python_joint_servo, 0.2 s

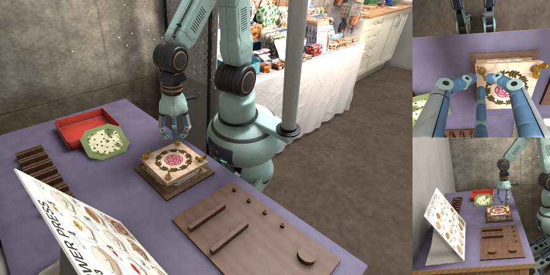R joints -7 -10 136 -2 42 -48, 271 33 88, 0 0 -100, 55 83 0, 19, tips 0 -18 147, 15 9 147, -16 9 147. Torso joints 149. Base. Camera 690 650 560, -56 -62 -54, -75 66 1
arm.servo_j([-0.123, -0.168, 2.372, -0.041, 0.739, -0.835])
arm.gripper.move(0.019)
arm.move_thumb(0.000, -0.018, 0.147)
arm.move_index(0.015, 0.009, 0.147)
arm.move_middle(-0.016, 0.009, 0.147)
torso.move(0.149)
base.move(0.000, 0.000, 0.000)

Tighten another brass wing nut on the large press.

arm.servo_j([-0.122, -0.150, 2.384, -0.042, 0.709, -0.786])
